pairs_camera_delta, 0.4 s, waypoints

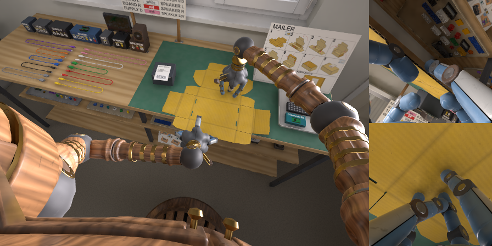R 243 -165 977, 0 51 86, 27 -83 50, 0, tips 0 25 162, 32 5 190, -1 33 189, -32 3 190. L 62 51 893, 13 -24 96, -13 96 26, 15, tips 0 0 179, 34 0 132, 0 -34 132, -34 0 132. Base. Camera 1543, 0 -52 -86

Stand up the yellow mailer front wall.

R: position x=+0 y=+7 z=+8 rotation rx=-0.4 ry=-0.1 rz=+0.0 thumb thumb_x=+0 thumb_y=+2 thumb_z=-2 index index_x=-1 index_y=+0 index_z=+0 middle middle_x=+1 middle_y=-3 middle_z=-1 ring ring_x=+0 ring_y=+1 ring_z=+0 | L: position x=+2 y=-44 z=-55 rotation rx=+0.1 ry=+0.1 rz=+0.0 grip=-1 index index_x=+0 index_y=+0 index_z=+0 middle middle_x=+0 middle_y=+0 middle_z=+1 ring ring_x=+0 ring_y=+0 ring_z=+0 | base forward=+0 left=+0 turn_left=+0.0
